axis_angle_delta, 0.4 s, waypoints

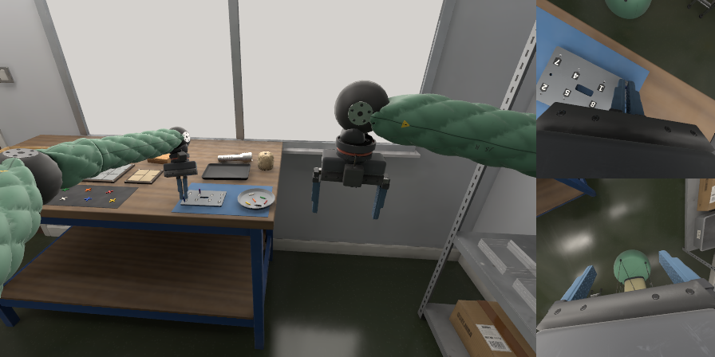R 640 -51 230, 0 0 -100, 0 -100 0, 110. L 911 472 33, -47 -20 -86, -38 92 -1, 4. Camera 157 18 551, 86 17 -47, 19 -98 0

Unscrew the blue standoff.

right position: 0.0 0.1 0.1; rotation: -0.75 -0.23 -0.62 0.1
left position: 0.0 0.1 0.0; rotation: 0.05 0.00 1.00 16.1; gripper: 0.0
